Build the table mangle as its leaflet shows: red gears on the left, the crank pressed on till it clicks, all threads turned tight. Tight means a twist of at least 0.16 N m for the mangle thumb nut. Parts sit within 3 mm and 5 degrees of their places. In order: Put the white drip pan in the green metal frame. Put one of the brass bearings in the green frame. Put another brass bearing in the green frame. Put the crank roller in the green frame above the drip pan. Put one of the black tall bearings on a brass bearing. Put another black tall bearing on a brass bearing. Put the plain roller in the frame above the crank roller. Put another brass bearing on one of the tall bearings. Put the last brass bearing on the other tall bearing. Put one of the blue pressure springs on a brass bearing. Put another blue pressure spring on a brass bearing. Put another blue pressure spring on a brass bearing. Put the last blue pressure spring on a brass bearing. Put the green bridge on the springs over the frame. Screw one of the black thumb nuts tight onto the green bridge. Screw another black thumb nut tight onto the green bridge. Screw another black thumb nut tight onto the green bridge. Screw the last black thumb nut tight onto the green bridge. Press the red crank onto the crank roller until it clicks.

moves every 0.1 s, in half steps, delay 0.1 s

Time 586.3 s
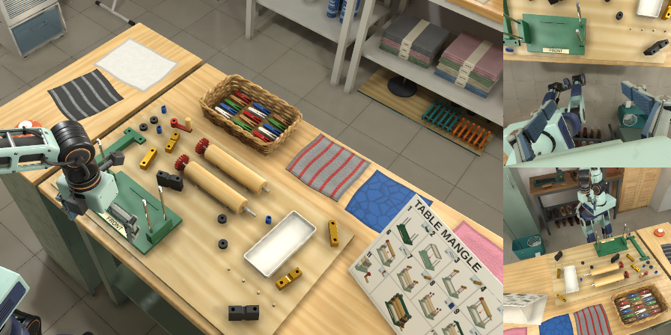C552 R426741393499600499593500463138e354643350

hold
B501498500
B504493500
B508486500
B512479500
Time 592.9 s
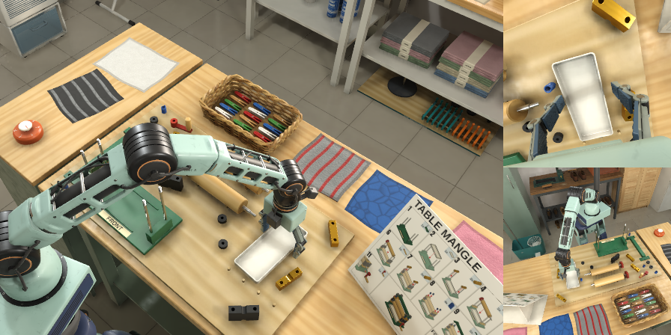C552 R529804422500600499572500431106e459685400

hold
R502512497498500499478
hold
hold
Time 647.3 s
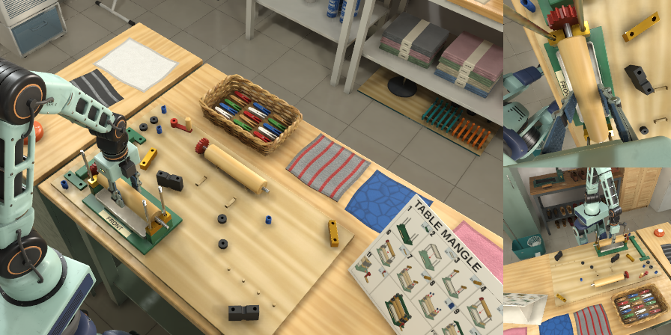C552 R423789447499600499565501576048e405647401

R501508503
R502496501
hold
hold
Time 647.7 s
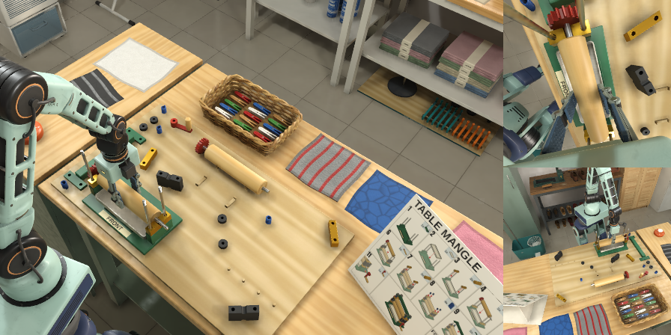C552 R422790447499600499565501576048e405647401

hold
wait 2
R501500503500500500513
hold
hold
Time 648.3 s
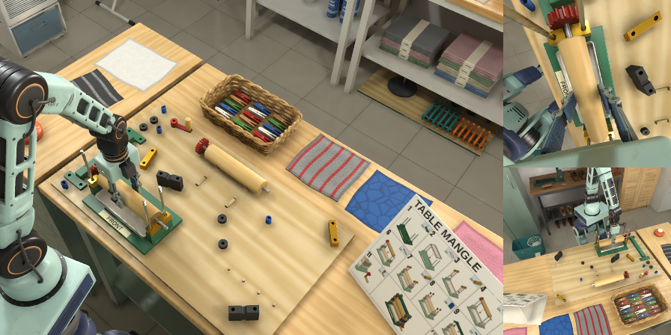C552 R423790447499600499565501576054e406647401

hold
hold
hold
hold
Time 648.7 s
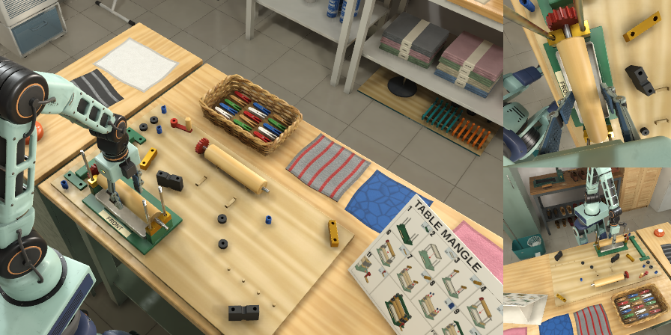C552 R423790447499600499565501576062e406647401

hold
hold
R500480500
R500460500
R499450497
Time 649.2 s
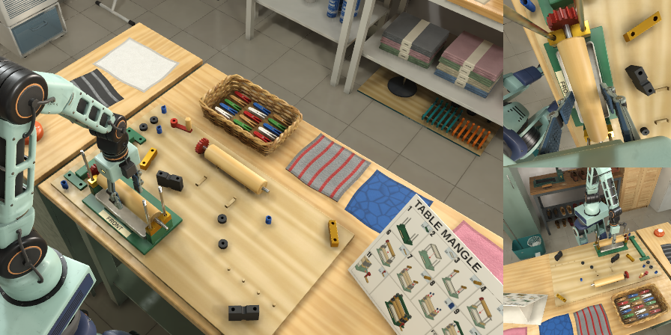C552 R423788448499600499565501576062e405646400

R501450498498502499500
R508460507497510498500
R516472516496520495530
R529486529491538492500
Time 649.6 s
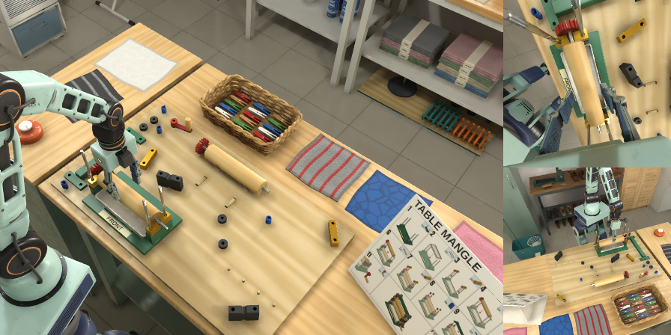C552 R423778448500600498567501574062e399644394

R542496539487554490500
R549504546483564490500
R553508548483568490500
R553514548480570490500
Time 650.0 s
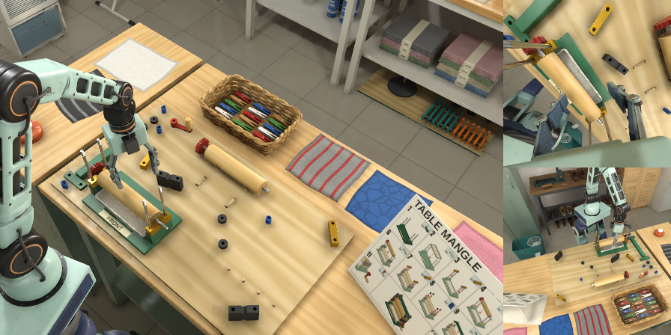C552 R431777456504599487589502545092e404647404

R551518547480568495500
R548524545480564498500
R544526540484556500500
R534528532488544500500
